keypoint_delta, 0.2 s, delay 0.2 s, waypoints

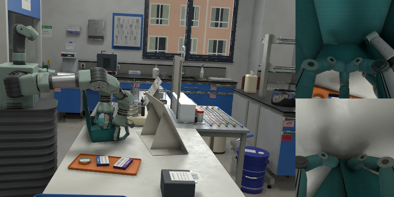R -152 531 1619, -18 98 -3, -91 -18 -38, 20, tips 0 -21 132, 12 7 130, -16 9 135. L -219 463 1595, 0 99 -12, 67 9 74, 0, tips 0 6 131, 6 -3 131, -5 -4 131. Base. Camera 1389, 1 17 98, 100 -5 0

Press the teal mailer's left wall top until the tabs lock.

R498498508489496480516501492t500513492i482493486m520487478 L499504506506501508492499492t500485489i479511482m518512483 B500500500
